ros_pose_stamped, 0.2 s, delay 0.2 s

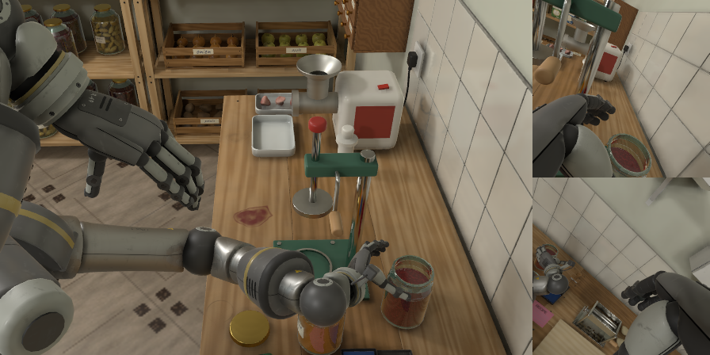R 432 -11 617, 0 0 -100, 100 0 0, 81, tips 13 -10 103, 18 89 104, 3 90 105, -11 90 102, -24 88 86. L 789 223 209, 89 12 -43, 14 -99 1, 81, tips 13 21 97, 17 -100 98, 3 -101 99, -11 -101 95, -24 -98 78. Camera 550 -396 947, 0 77 -64, 100 -1 -1
right_pose: {position: {x: 0.4318, y: -0.0113, z: 0.6167}, orientation: {x: -0.707, y: -0.707, z: 0.000, w: 0.000}}
right_gripper: {position: 0.0806}
right_thumb: {thumb_x: 0.0125, thumb_y: -0.0103, thumb_z: 0.1033}
right_index: {index_x: 0.0178, index_y: 0.0890, index_z: 0.1043}
right_middle: {middle_x: 0.0033, middle_y: 0.0896, middle_z: 0.1053}
right_ring: {ring_x: -0.0106, ring_y: 0.0899, ring_z: 0.1022}
right_little: {little_x: -0.0237, little_y: 0.0878, little_z: 0.0858}
left_pose: {position: {x: 0.7890, y: 0.2226, z: 0.2088}, orientation: {x: -0.844, y: -0.061, z: -0.531, w: 0.031}}
left_gripper: {position: 0.0806}
left_thumb: {thumb_x: 0.0129, thumb_y: 0.0214, thumb_z: 0.0970}
left_index: {index_x: 0.0173, index_y: -0.0999, index_z: 0.0976}
left_middle: {middle_x: 0.0033, middle_y: -0.1006, middle_z: 0.0991}
left_ring: {ring_x: -0.0106, ring_y: -0.1012, ring_z: 0.0955}
left_little: {little_x: -0.0237, little_y: -0.0979, little_z: 0.0778}

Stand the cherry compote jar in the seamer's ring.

right_pose: {position: {x: 0.4317, y: -0.0113, z: 0.6167}, orientation: {x: -0.707, y: -0.707, z: 0.000, w: 0.001}}
left_pose: {position: {x: 0.7920, y: 0.2496, z: 0.1719}, orientation: {x: -0.839, y: -0.143, z: -0.517, w: 0.090}}
left_thumb: {thumb_x: 0.0127, thumb_y: 0.0214, thumb_z: 0.0975}
left_index: {index_x: 0.0172, index_y: -0.0999, index_z: 0.0976}
left_middle: {middle_x: 0.0033, middle_y: -0.1006, middle_z: 0.0992}
left_little: {little_x: -0.0238, little_y: -0.0982, little_z: 0.0776}
